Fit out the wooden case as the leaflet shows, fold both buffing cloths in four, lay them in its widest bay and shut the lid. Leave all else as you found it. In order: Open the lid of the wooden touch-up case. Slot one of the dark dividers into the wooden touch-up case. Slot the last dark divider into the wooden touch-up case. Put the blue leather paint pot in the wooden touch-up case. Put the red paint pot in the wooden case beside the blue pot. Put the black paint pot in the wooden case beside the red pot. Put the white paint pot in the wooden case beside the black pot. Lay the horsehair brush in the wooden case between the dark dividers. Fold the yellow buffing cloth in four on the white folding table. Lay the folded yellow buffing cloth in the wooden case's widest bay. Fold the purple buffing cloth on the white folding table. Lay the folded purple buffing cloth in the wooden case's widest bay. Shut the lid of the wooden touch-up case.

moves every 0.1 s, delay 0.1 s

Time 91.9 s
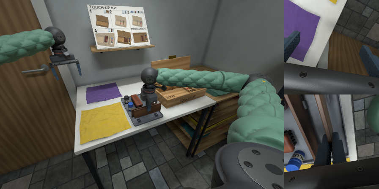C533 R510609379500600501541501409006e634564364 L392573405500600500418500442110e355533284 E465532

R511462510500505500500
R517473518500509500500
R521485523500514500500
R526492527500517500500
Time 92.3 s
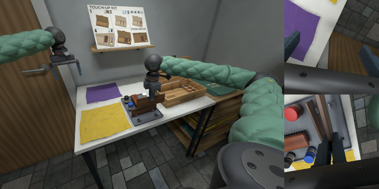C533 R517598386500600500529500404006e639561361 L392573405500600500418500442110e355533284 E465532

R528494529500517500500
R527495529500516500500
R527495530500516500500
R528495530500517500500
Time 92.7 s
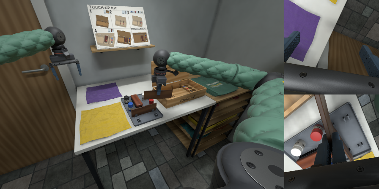C533 R528596399500600500504500400006e645559355 L392573405500600500418500442110e355533284 E465532

R528495529501517500500
R529495530501517499500
R528494530500517499500
R528494530500517500500
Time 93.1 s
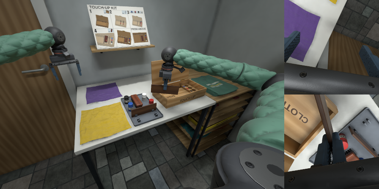C533 R541595413500600499479499402006e649559351 L392573405500600500418500442110e355533284 E465532

R528495530501517500500
R529495529501517500500
R528496527500516500500
R530497527500516500500
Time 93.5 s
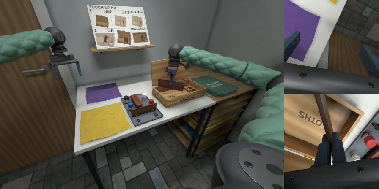C533 R553593426499600499455499411006e651558348 L392573405500600500418500442110e355533284 E465532

R533498526500516500500
R536498525501516499500
R537499523501515499500
R537500522500515500500
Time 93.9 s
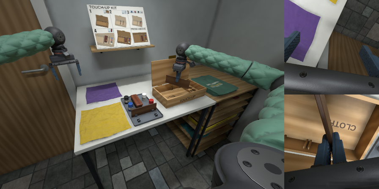C533 R568594437500600499436499424006e653557345 L392573405500600500418500442110e354533283 E465532

R537500522500516500500
R536499522501515499500
R537500522501515499500
R536501522500516499500
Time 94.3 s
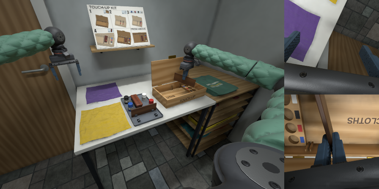C533 R582594446500600499422499438006e654557344 L392573405500600500418500442110e354533283 E465532

R533502520500515500500
R526508517500511500500
R518513512501507499500
R508514506501503499500
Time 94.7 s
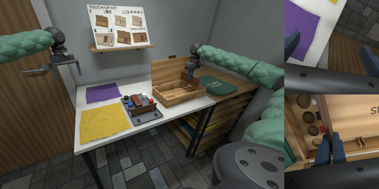C533 R595599456500600499411500455006e654557344 L392573404500600500418500442110e354533283 E465532

R501512502
R499506500500500500500
R499500499
hold
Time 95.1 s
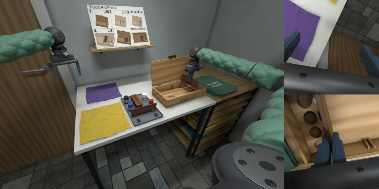C533 R596603456500600499410500456006e654557344 L392573404500600500418500442110e354533283 E465532

hold
R500498498
R500499497
R500500496
R500502497
R500503498
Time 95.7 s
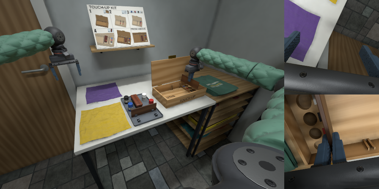C533 R596603456500600499410500456006e654557343 L392573404500600500418500442110e354533283 E465532

R500504499
R500504499
R500503498
R500503498
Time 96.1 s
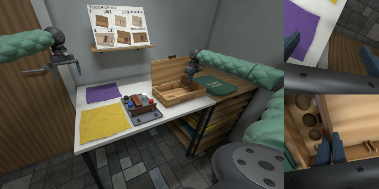C533 R596606456500600499410500456006e655557343 L392573404500600500418500442110e354533283 E465532

R500503498
R499504499
R499504499
R500504499
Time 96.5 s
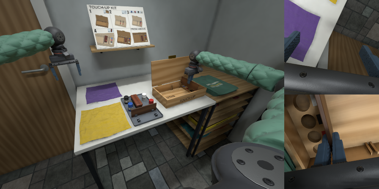C533 R596608456500600499410500456006e655557343 L392573404500600500418500442110e354533283 E465532

R500503498
R500503498
R500504499
R500504499
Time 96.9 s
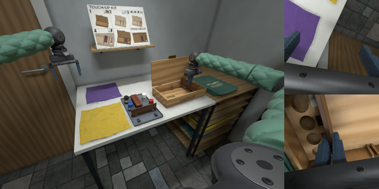C533 R596611456500600499410500456006e655557343 L392573404500600500418500442110e354533283 E465532

R500503499
R500503499
R500503498
R500504498
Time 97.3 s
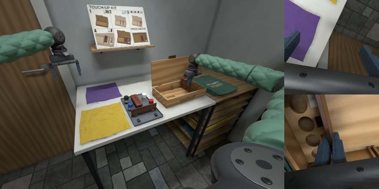C533 R596614456500600499410500456006e655557343 L392573404500600500418500442110e354533283 E465532

R500503499
R500503499
R500504499
R500504499
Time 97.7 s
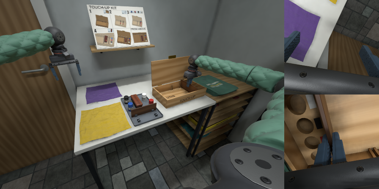C533 R596616456500600499410500456006e655558343 L392573404500600500418500442110e354533283 E465532

R500503499
R500503499
R500504498
R500504498
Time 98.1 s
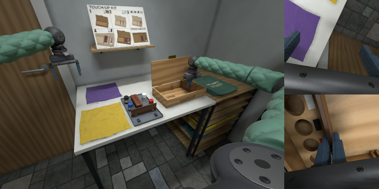C533 R596618456500600499410500456006e655558343 L392573404500600500418500442110e354533283 E465532

R500504499
R500504499
R500503499
R500501498
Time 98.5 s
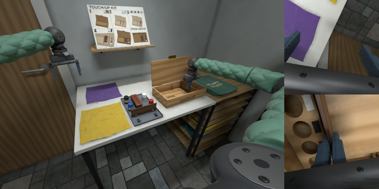C533 R596621456500600499410500456006e655558343 L392573404500600500418500442110e354533283 E465532

hold
R500498499
hold
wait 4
R500498498500500500517
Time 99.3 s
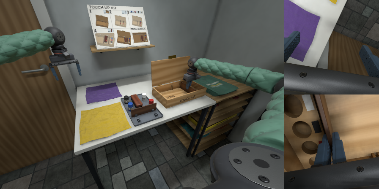C533 R596621456500600499410500456006e655558343 L392573405500600500418500442110e354533283 E465532

hold
hold
hold
hold
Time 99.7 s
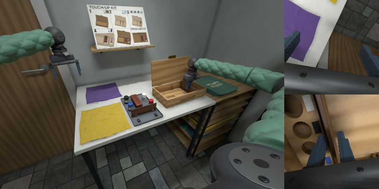C533 R596621456500600499410500456023e655558343 L392573404500600500418500442110e354533283 E465532

R500488499
R499476499500500500505
R497464497
R493456494
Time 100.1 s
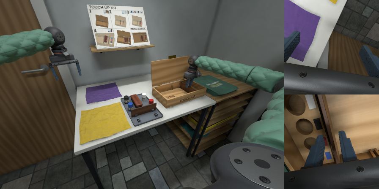C533 R596615456500600499410500456028e655558343 L392573404500600500418500442110e354533283 E465532

R487462489501495500500
R480474484501488500500
R474485480500484500500
R470491477499483500503
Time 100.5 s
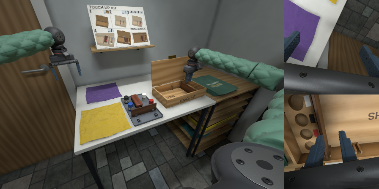C533 R588601450500600500418500443028e655556343 L392573405500600500418500442110e354533284 E465532

R467494476500483500500
R467494476500484500500
R468494475500484500500
R469494476500484500500
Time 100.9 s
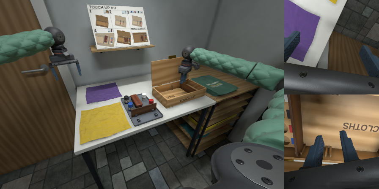C533 R575599441501600500432500427031e655556343 L392573405500600500418500442110e354533283 E465532

R469494476500484500500 L500498498
R468494475500483501500
R467494474500483501500
R468494475500483500503
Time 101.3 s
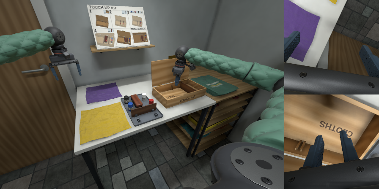C533 R560597429500600501455501411031e654557345 L392573404500600500418500442110e354533284 E465532

R467494475500483500500
R467495476499484500500
R467497476499484500500
R466499475500483500500
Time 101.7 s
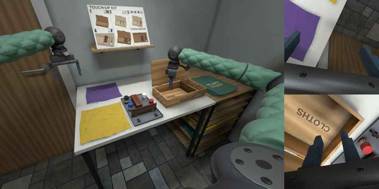C533 R546596419501600500479500402034e650559350 L392573405500600500418500442110e355533284 E465532

R465501473500483500500e485506518
R464503473500483501500
R463504473500484501500
R463506473500484500500
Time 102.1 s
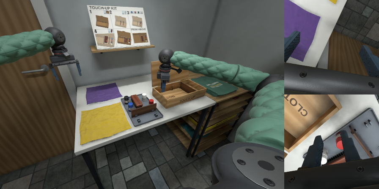C533 R531599408500600500504500400034e644562356 L392573405500600500418500442110e355534284 E465532

R462506473500483500500
R463505474500484500500
R466505475500484500500e475511521
R468506475500484500500e475508520
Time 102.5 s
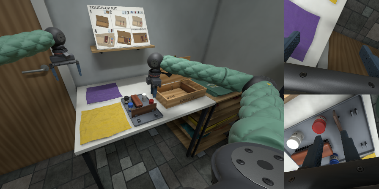C533 R515602397500600501529500404034e635567364 L392573405500600500418500442110e355534284 E465532

R472510479500488500500
R476515482499492500497
R485516489499496500500
R492515493
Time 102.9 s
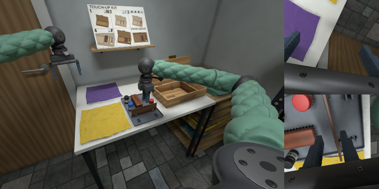C533 R505607390501600500541500409031e628569369 L392572405500600500418500442110e355533284 E465532

R497509496
R499503497
hold
hold
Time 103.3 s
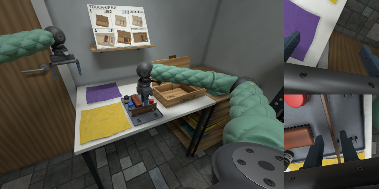C533 R504610390501600500541500409031e627570369 L392572404500600500418500442110e355533284 E465532

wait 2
R500498499
hold
R500498499
hold
R501498499
hold
R500498499
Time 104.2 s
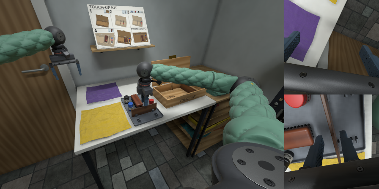C533 R505610390501600500541500409031e628570369 L392573404500600500418500442110e355533284 E465532

hold
R499502499501500500497
R499509498
R500516498500500501500
R500518498500500501497
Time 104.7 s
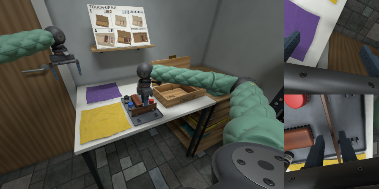C533 R504613390500600500541500409028e628571369 L392573405500600500418500442110e355533284 E465532

R500517498500500500495
R499514498500500500500
R499510499
R500504499
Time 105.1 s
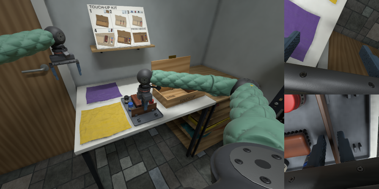C533 R504620389500600500541500409023e628573368 L392572405500600500418500442110e355533284 E465532

R500500498
R500498498500500500478
hold
hold
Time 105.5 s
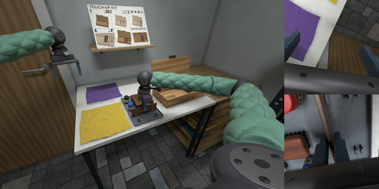C533 R504622389500600500541500409006e628573368 L392572404500600500418500442110e355533284 E465532

hold
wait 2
R500488499
R500477499
R500466499
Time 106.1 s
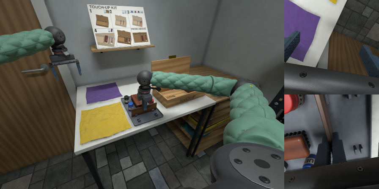C533 R504619389500600500541500409006e628572368 L392573404500600500418500442110e355533284 E465532

R500458499
R503456501500501500500
R507459505500502500500e499489502
R512471509500508500500
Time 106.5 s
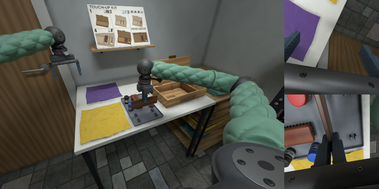C533 R505602390500600500540500408006e628568369 L392573404500600500418500442110e355533284 E465532

R516483512500514500500
R520491516500516500500
R522494518501516500500
R522496518501516500500
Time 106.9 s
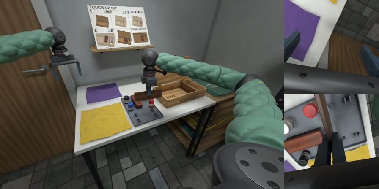C533 R513596397499600500522500402006e634565365 L392573405500600500418500442110e355533284 E465532

R522496518500516500500
R523495519500517500500
R523495519500517500500
R523496519500517500500
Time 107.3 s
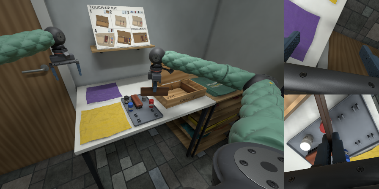C533 R523595405499600500497500400006e639563360 L392573404500600500418500442110e355533284 E465532

R523496518500516500500
R523495518501516499500
R523495518501516499500
R522496518500517500500
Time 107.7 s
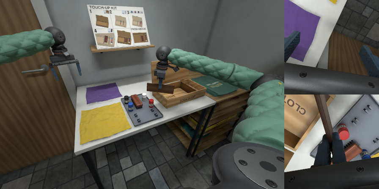C533 R532594414500600500473500404006e643562356 L392573404500600500418500442110e355533284 E465532

R523496519500517500500
R525496519501516500500
R527497519501516500500
R530498520500517500500
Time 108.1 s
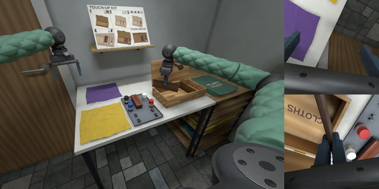C533 R543593423500600501450500413006e647560352 L392573404500600500418500442110e355533283 E465532

R532499521500517500500
R532500521500516500500
R532500521500516500500
R532500521501516500500
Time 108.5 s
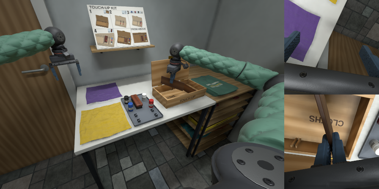C533 R555594431499600500432500426006e650559349 L392573404500600500418500442110e355533283 E465532

R531500520501516499500
R530501519500517499500
R528502518500516500500
R521507514501511500500
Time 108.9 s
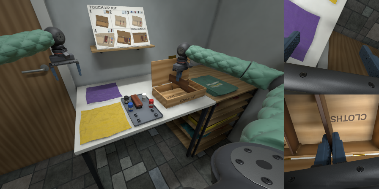C533 R568595441500600500416500446006e652558347 L392573404500600500418500442110e354533283 E465532

R514512510501506500500
R506514506501503500500
R501513502
R499507499
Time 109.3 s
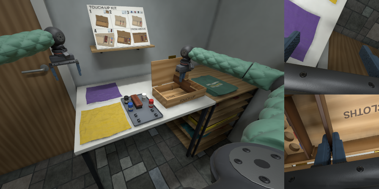C533 R575601446500600501410500456006e653558345 L392573404500600500418500442110e354533283 E465532

R499501499
hold
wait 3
R500498498499500500500
R499500498
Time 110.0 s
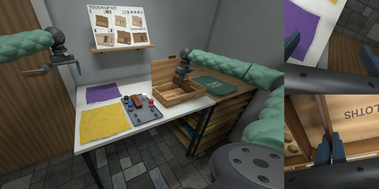C533 R575603446500600501410500456006e653558346 L392573404500600500418500442110e354533283 E465532

R499501498
R500503498
R500503498
R500503498
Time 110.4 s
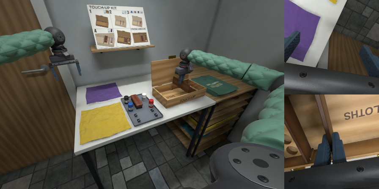C533 R575604446500600500410500456006e653558346 L392573404500600500418500442110e354533283 E465532

R500504499
R500504499
R500503499
R500503498
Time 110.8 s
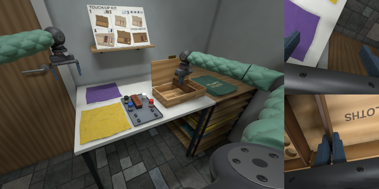C533 R575607446500600500410500456006e653558345 L392573404500600500418500442110e354533283 E465532

R500503498
R499503498
R499504499
R500504499
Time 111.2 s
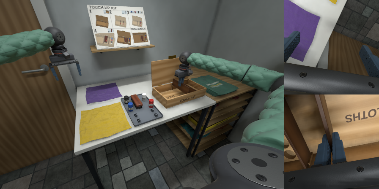C533 R575609446500600500410500456006e653558345 L392573404500600500418500442110e354533283 E465532

R500504499
R500503498
R500503498
R500504498
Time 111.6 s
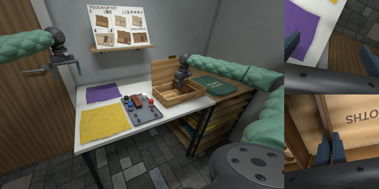C533 R575611446500600500410500456006e653558345 L392573404500600500418500442110e354533283 E465532

R500504499
R500504499
R500504499
R499503498
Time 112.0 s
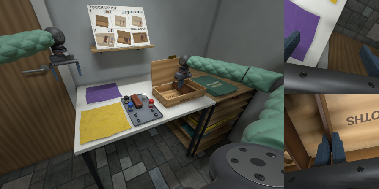C533 R575614446500600500410500456006e653559345 L392573404500600500418500442110e354533283 E465532

R499503498
R500503499
R500503499
R500503499
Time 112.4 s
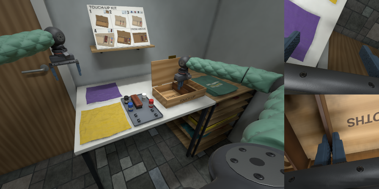C533 R575616446500600500410500456006e653559345 L392573404500600500418500442110e354533283 E465532

R500504498
R500504498
R500503499
R500503499
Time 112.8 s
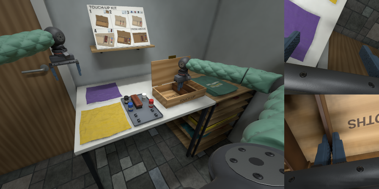C533 R575619446500600500410500456006e653559345 L392573404500600500418500442110e354533283 E465532

R500504498
R500504498
hold
R500498499
